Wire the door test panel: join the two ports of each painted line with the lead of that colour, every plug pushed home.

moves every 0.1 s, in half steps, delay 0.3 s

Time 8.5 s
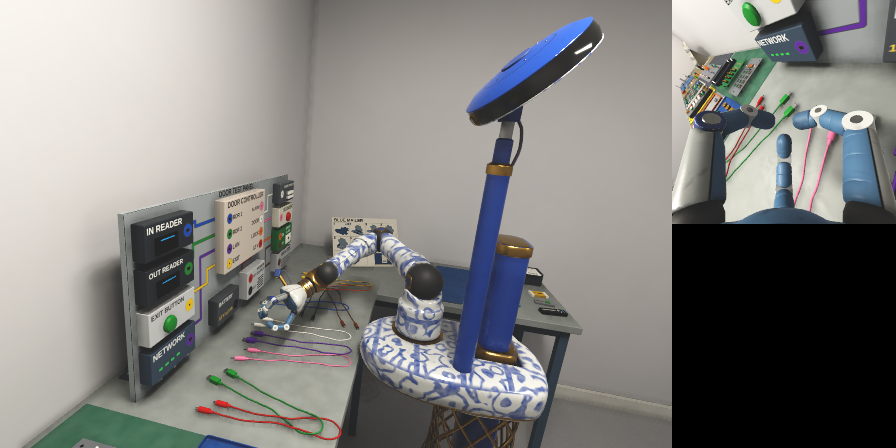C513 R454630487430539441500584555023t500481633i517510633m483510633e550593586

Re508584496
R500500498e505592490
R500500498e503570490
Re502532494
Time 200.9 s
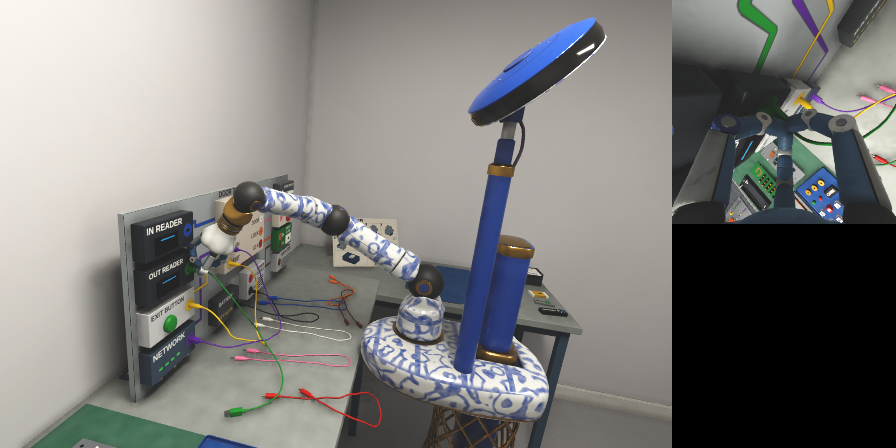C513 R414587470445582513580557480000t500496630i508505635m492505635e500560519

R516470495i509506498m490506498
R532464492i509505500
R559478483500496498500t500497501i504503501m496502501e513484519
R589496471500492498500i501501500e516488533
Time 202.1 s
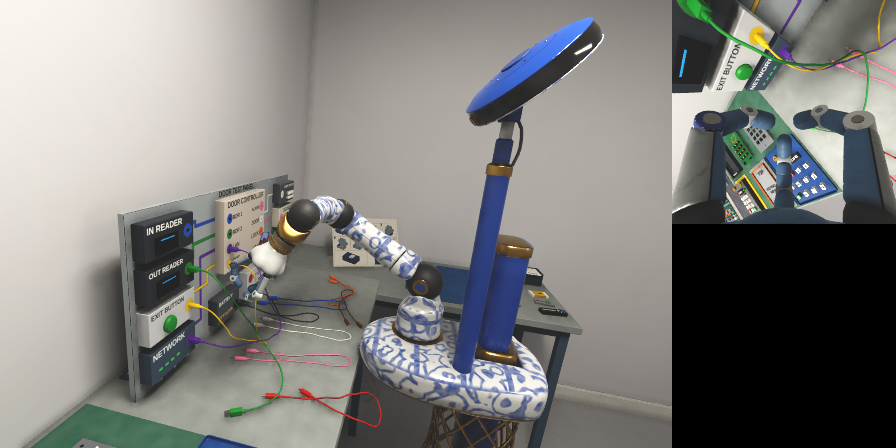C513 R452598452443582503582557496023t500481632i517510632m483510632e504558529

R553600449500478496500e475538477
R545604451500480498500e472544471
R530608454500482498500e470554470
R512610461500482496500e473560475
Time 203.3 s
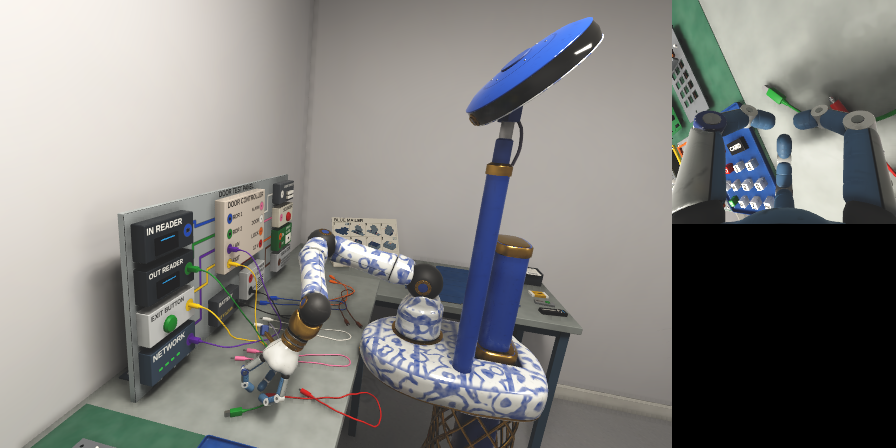C513 R460648433449585486582553523023t500481632i517510632m483510632e493581522

hold
hold
R492508498500496500500
R482518495500494500500
R474528493500490500500
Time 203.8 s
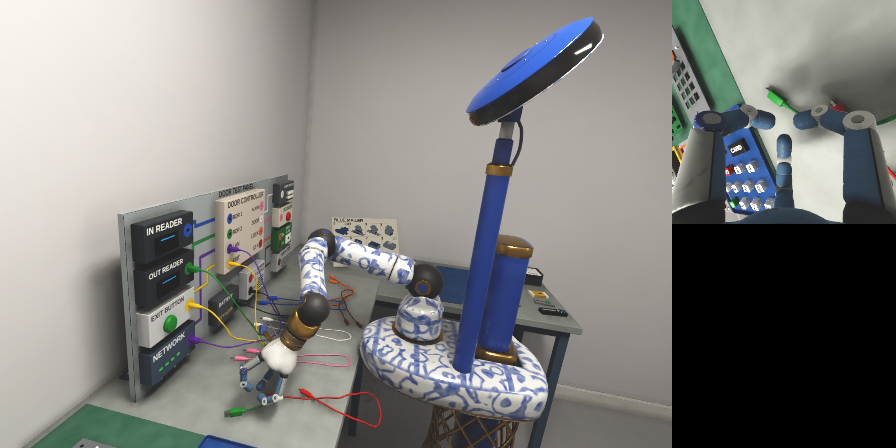C513 R460648433449585486581553523023t500481632i517510632m483510632e493581522

R472532494500490500500e494530498
R478530495500492500500
R488528497
R494520498
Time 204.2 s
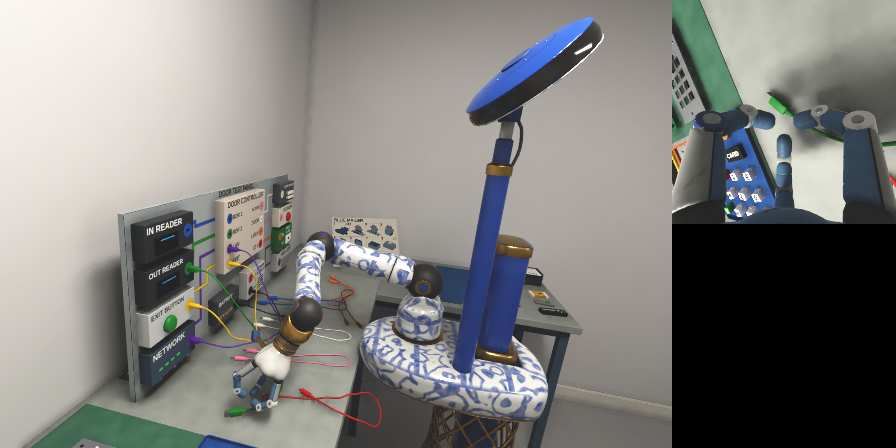C513 R455653431450585483580553528023t500481632i517510632m483510632e492585522

R498512500
R500506500
R500502500500498500500
hold
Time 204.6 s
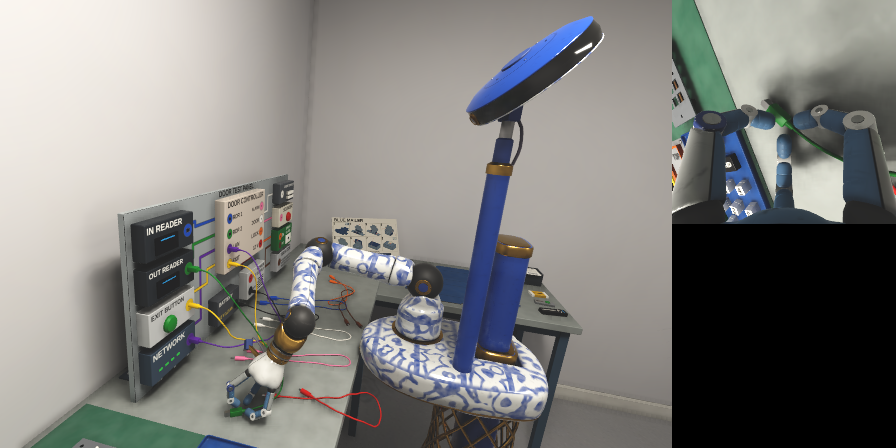C513 R453658431450585482579553530023t500481632i517510632m483510632e491588521

hold
hold
R502500500
R502502500498502500500
R500504500
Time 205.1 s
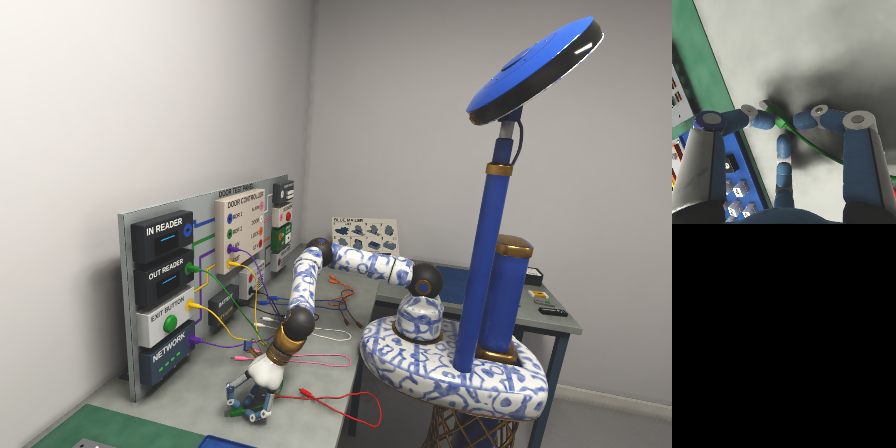C513 R453658431450585482579553531023t500481632i517510632m483510632e491588521

hold
R500502500
R500502500
R500502500
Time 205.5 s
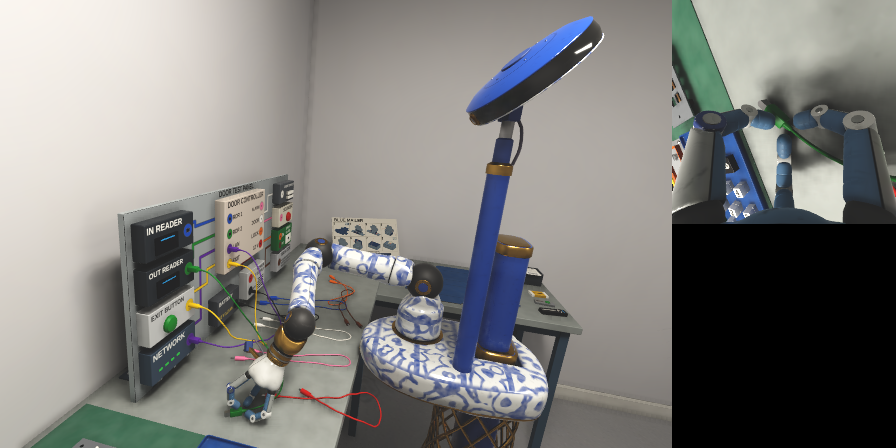C513 R453659431450585481580553529023t500481632i517510632m483510632e491588522

hold
hold
R502502500
R502504500t500503500i498498500m502498500
R502504500500498500500t500502500i496498500m504497500
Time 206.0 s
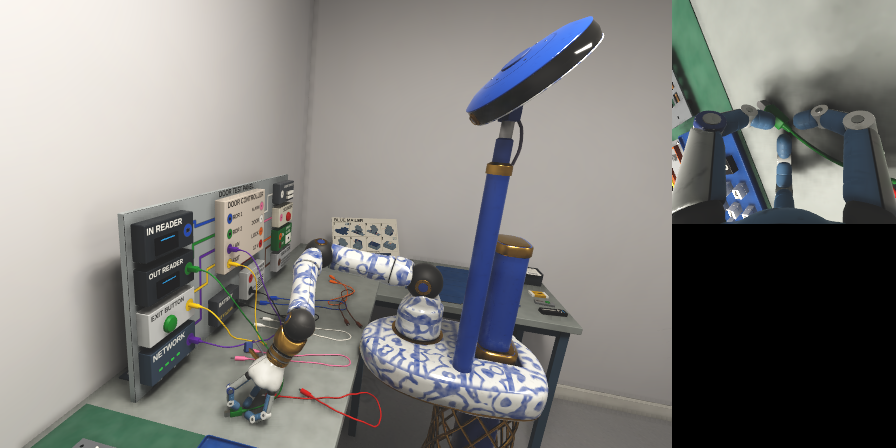C513 R453659431450585481579553529023t500481632i517510632m483510632e491589521

Rt500500501i496498500
Rt500499500i496498500m504498500
Ri496498500m504498500
Ri496498500m504498500
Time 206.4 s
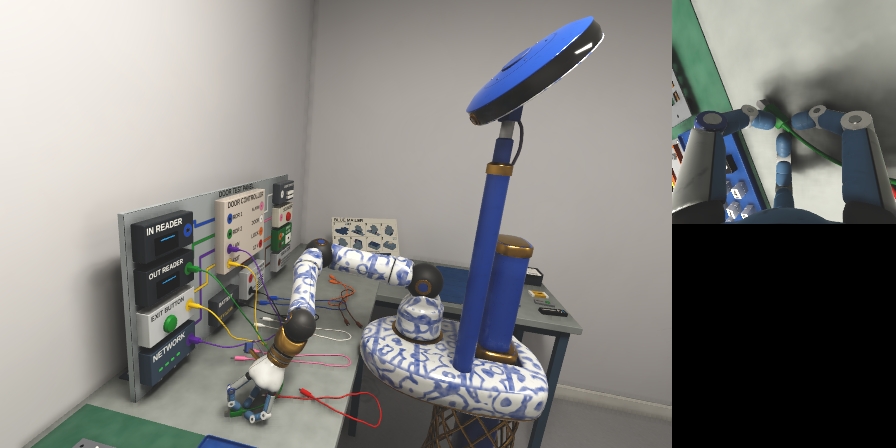C513 R453660431450585481579553530018t500481632i514508632m486508633e491589522

Ri496497500m504498500
Ri496497500m504498500
Ri496497500m500500499
Rt500504499i496498497m505497497
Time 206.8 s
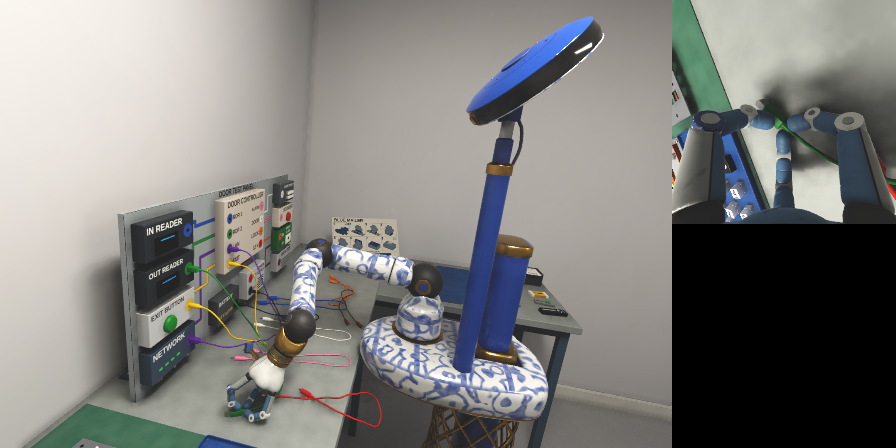C513 R454660431450585481579553530013t500480632i510506632m490506633e491589522

Rt500505499i495498496m506497496
R498496500
R498492500t500504499
R500486500i495497496
R500480502t500503499i494497496m507497496
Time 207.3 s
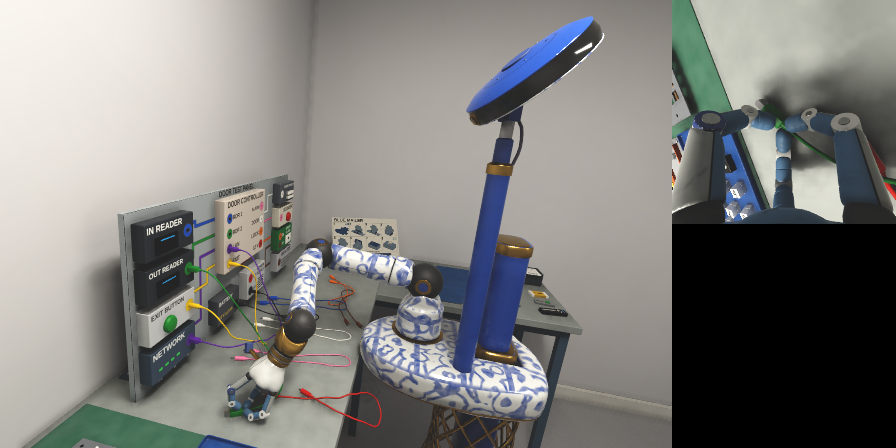C513 R454660431450585481579553530009t500483631i509505633m491504633e491589522

R500474502t500503499i493497495m507497495
R500470500t500503499i492496495m508496495
R500472498t500504499i491496494m509496494
R500478500t500504498i490496493m510496493
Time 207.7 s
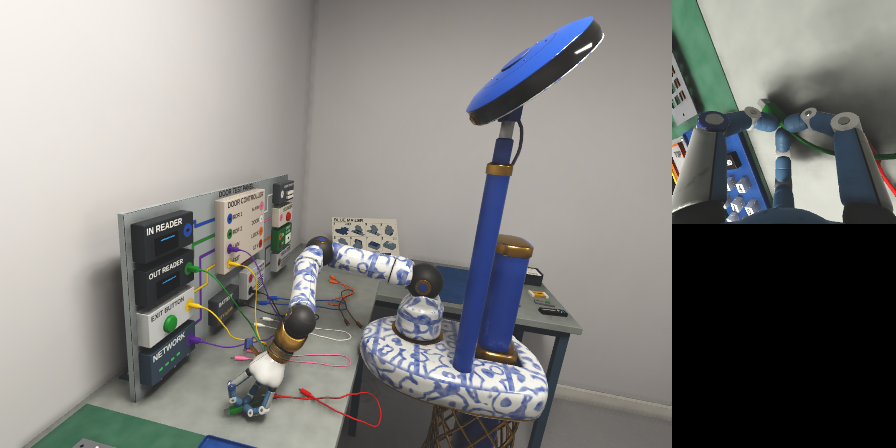C513 R453656431450585481579553530007t500485631i509504633m492504633e492586522

R500486500t500504498i489495492m511495492
Rt500505498i488495492
Ri487494491m512494491
Rt500503499m513495490
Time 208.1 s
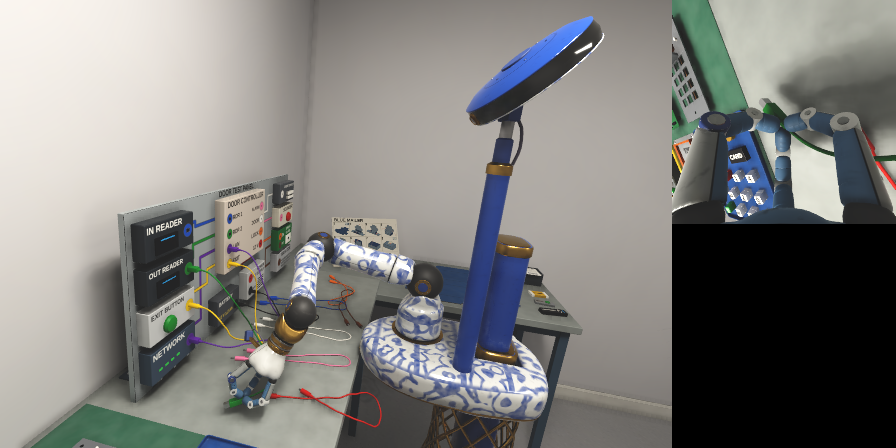C513 R453651431450585481579553530005t500487630i509504633m492503633e492583522

R500498502t500503499i486495490m515495490e500506500
R506484504t500504499i485495489m516495489e502498504
R513464509498502500500t500505498i484495488m516494488e507484514
R518434527488506497500i483494487m517494487e519472545
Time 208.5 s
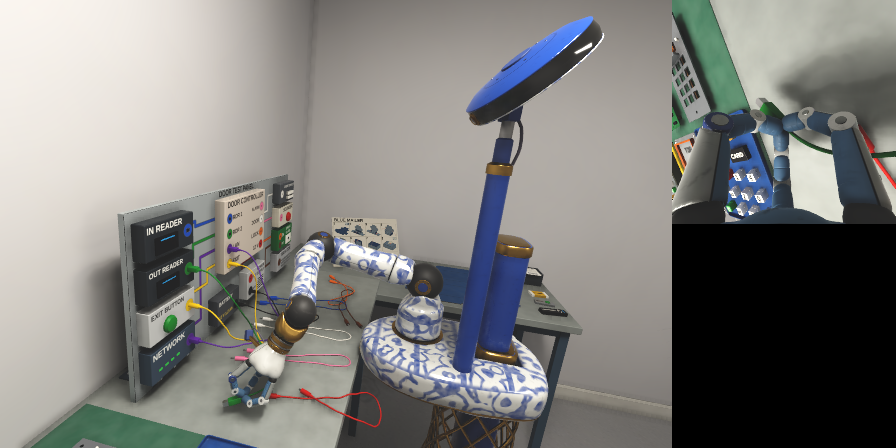C513 R453651431450585481579553530002t500490629i509501633m492501633e492583522

R520410545477510491500t500506497i482494486m518493486e533470582
R516400565467516490500i481493485m519493485e546482608
R510402578459520490500t500507496m520493484e557506623
R505408588453522491500t500508495i480492483m520492483
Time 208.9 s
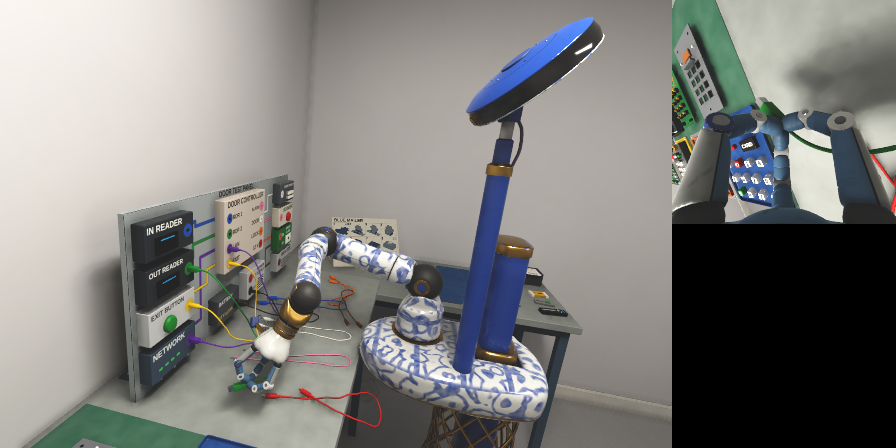C513 R457638436452584476582553522001t500491629i509501633m492501633e496578532

R501412594449522491500i479492483m521492482
R497416598445522491500t500509494i479492481m522491481e591556617
R494420601444524493500i478491481e592576601
R490426605444526497500t500510493i477491479m523491479e595588587
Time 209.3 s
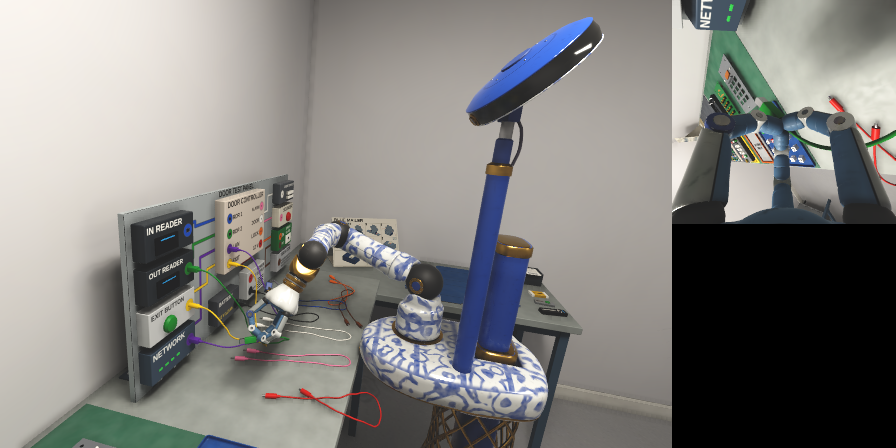C513 R459618454452576456586550492001t500491629i508501634m492501634e511582559

R490430607442524499500m524490479e598592571
R486434609442524501500t500511493i476490478m524490478e593592551
R482436609444524503500t500511492i476490477m525490477e590588539
R478440609446524507500t500512492i475490477m525489476e594552533
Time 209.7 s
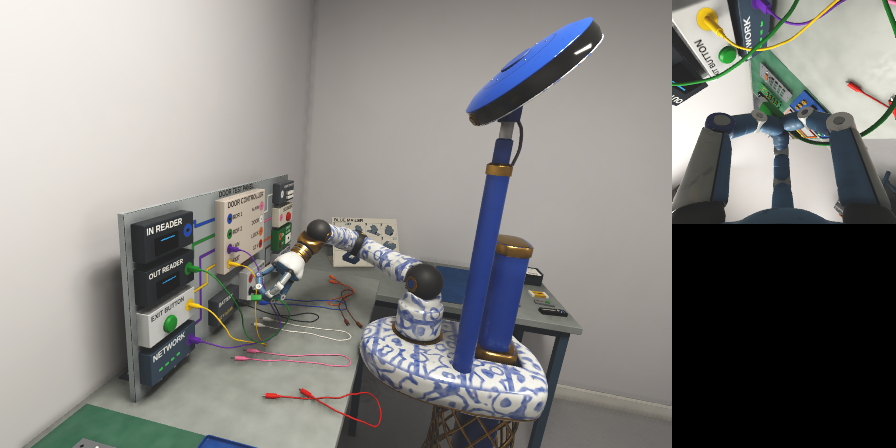C513 R457601475445555438583537459001t500491630i508501634m492501634e531599578

R474446610448524509500i475489476e588526525
R464450608452524509500e571518518
R452456603454520509500t500512491m526489475e547516509
R441468585462516510500e516518501
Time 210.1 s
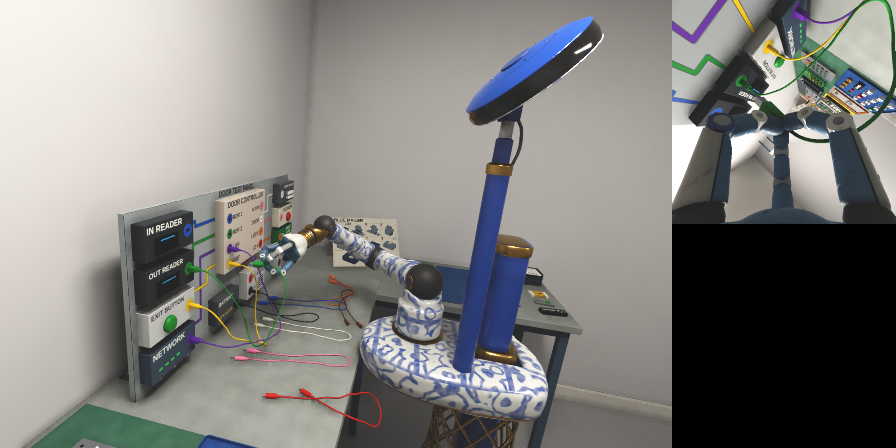C513 R452587499431526432573518434001t500491630i508501634m492501634e551611585

R438480566472514510500e488524493
R448492537484510505500e473518489
R465498516
R482498505
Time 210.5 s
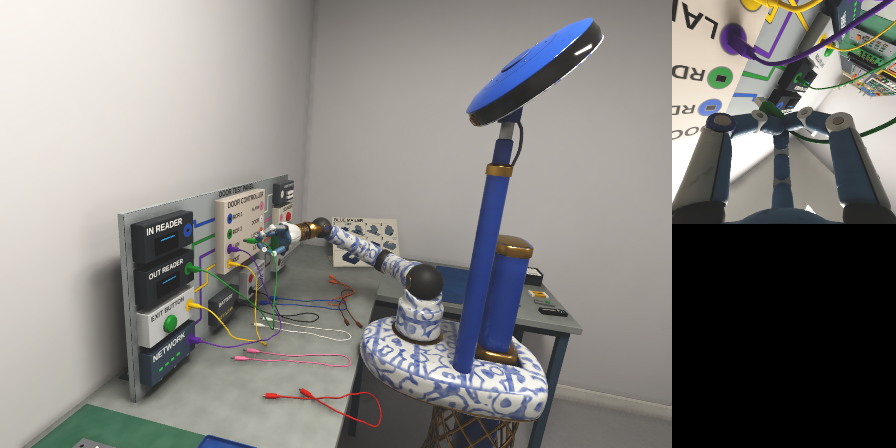C513 R440579518423503437563502423001t500491630i508501634m492501635e555615585

Re500488502
hold
hold
hold
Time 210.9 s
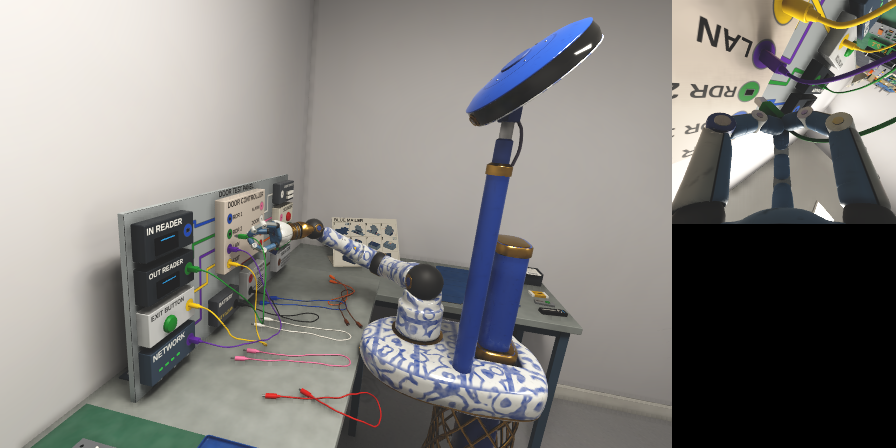C513 R435578520421501438562500421001t500491630i508501634m492501635e552616585

hold
R500500500
hold
hold
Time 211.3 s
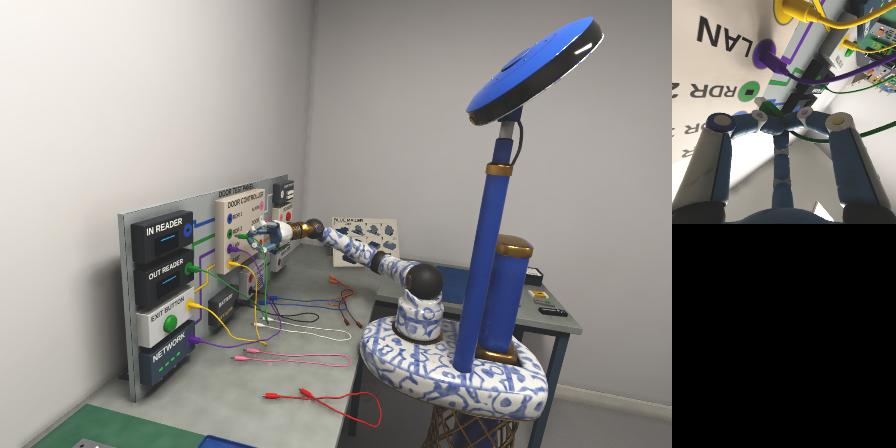C513 R435578520421501438562500421001t500491630i508501634m492501635e552615585

hold
hold
R496500502500498500500
R490500507500496500500
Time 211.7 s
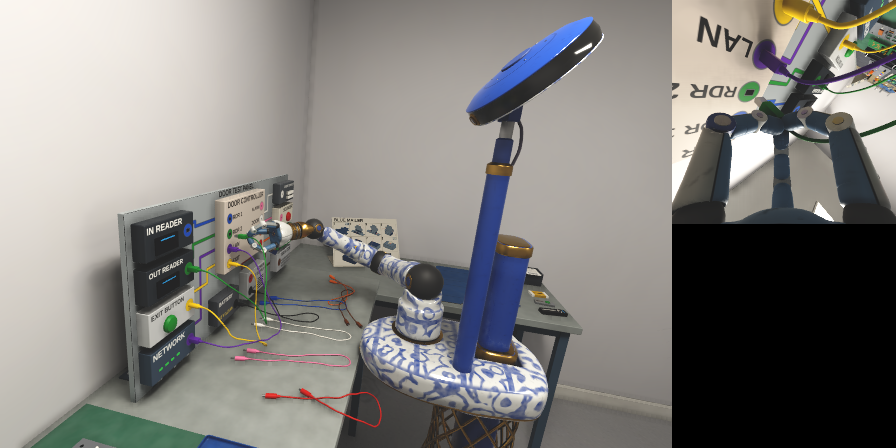C513 R435578520421501438562500421001t500491630i508501634m492501635e552615585

R486500509502494500500
R486498507502494502500
R490498505e492498498
R492498500e496486502
